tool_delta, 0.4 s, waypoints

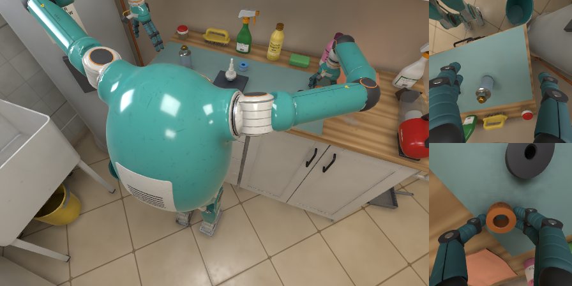R 480 728 781, 1 100 6, -64 -4 76, 42, tips 0 -31 146, 12 29 147, -12 28 147. L -286 543 888, 1 100 0, -76 1 65, 126, tips 0 75 145, 12 -74 147, -12 -74 147. Base. Camera 1638, -1 83 56, 100 1 0

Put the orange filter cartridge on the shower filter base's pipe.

R500500497500500500481t500534485i500474491m500475491 B500500500
